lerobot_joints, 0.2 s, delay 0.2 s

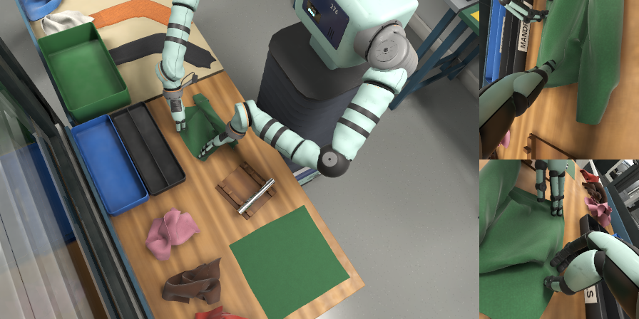R joints 71 32 -89 64 118 -35 -31, 538 -46 812, 0 0 -100, 35 94 0, 16, tips 12 25 105, 18 52 105, 3 54 105. L joints 53 39 -72 101 56 -90 71, 453 125 811, -7 38 -92, -88 42 23, 25, tips 47 -87 63, 22 -120 82, 3 -128 87. Torso joints 293. Base. Camera 751 552 1938, -27 -31 -91, -87 49 8
{"right_j1.pos": 71.2, "right_j2.pos": 32.2, "right_j3.pos": -89.5, "right_j4.pos": 64.4, "right_j5.pos": 118.5, "right_j6.pos": -34.7, "right_j7.pos": -31.0, "right_grip.pos": 19, "right_thumb_x.pos": 11.9, "right_thumb_y.pos": 24.7, "right_thumb_z.pos": 104.5, "right_index_x.pos": 17.7, "right_index_y.pos": 52.3, "right_index_z.pos": 105.3, "right_middle_x.pos": 3.1, "right_middle_y.pos": 53.5, "right_middle_z.pos": 105.1, "left_j1.pos": 53.0, "left_j2.pos": 38.6, "left_j3.pos": -72.1, "left_j4.pos": 100.6, "left_j5.pos": 55.9, "left_j6.pos": -90.1, "left_j7.pos": 71.2, "left_grip.pos": 31, "left_thumb_x.pos": 46.7, "left_thumb_y.pos": -86.9, "left_thumb_z.pos": 62.6, "left_index_x.pos": 22.3, "left_index_y.pos": -119.9, "left_index_z.pos": 81.7, "left_middle_x.pos": 3.4, "left_middle_y.pos": -128.2, "left_middle_z.pos": 86.7, "t1.pos": 292.9, "forward.pos": 0.0, "left.pos": 0.0, "turn_left.pos": 0.0}

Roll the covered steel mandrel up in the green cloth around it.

{"right_j1.pos": 70.8, "right_j2.pos": 31.5, "right_j3.pos": -88.9, "right_j4.pos": 62.8, "right_j5.pos": 119.0, "right_j6.pos": -35.3, "right_j7.pos": -32.1, "right_grip.pos": 21, "right_thumb_x.pos": 10.5, "right_thumb_y.pos": 24.7, "right_thumb_z.pos": 104.5, "right_index_x.pos": 17.7, "right_index_y.pos": 53.8, "right_index_z.pos": 106.0, "right_middle_x.pos": 4.1, "right_middle_y.pos": 54.6, "right_middle_z.pos": 106.1, "left_j1.pos": 53.4, "left_j2.pos": 38.1, "left_j3.pos": -72.2, "left_j4.pos": 99.1, "left_j5.pos": 57.3, "left_j6.pos": -90.2, "left_j7.pos": 70.3, "left_grip.pos": 30, "left_thumb_x.pos": 46.0, "left_thumb_y.pos": -87.2, "left_thumb_z.pos": 62.8, "left_index_x.pos": 22.6, "left_index_y.pos": -119.6, "left_index_z.pos": 82.3, "left_middle_x.pos": 4.5, "left_middle_y.pos": -128.4, "left_middle_z.pos": 83.5, "t1.pos": 292.5, "forward.pos": 0.3, "left.pos": 0.0, "turn_left.pos": 0.0}
